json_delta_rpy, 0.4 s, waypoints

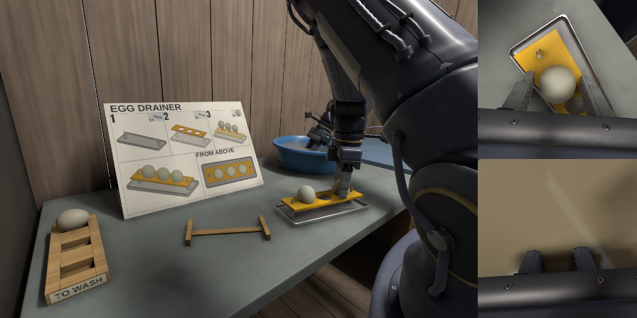R 633 -304 48, 25 44 -87, 87 -49 0, 31. L 363 -107 54, 0 0 -100, -65 76 0, 57. Base. Camera 68 448 300, 77 -57 -28, -59 -81 1

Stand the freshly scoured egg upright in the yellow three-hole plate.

{"right": {"grip": 0.27}, "left": {"position": {"x": 0.5, "y": -1.0, "z": -0.3}, "rotation": {"roll": 0.1, "pitch": 0.1, "yaw": -8.7}, "grip": 0.43}}
